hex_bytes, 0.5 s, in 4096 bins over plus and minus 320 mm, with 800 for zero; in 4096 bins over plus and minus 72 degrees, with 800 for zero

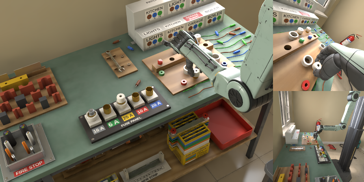R 201 929 1016, 0 100 0, 74 0 68, 26, tips 19 34 148, 31 78 150, 8 79 149, -13 49 76. Base. Camera 975, -4 71 70, 100 6 0

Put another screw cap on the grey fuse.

7FE80072C800800800E8A8008008007FF7F78007FD7F97FE8008077E1800800800
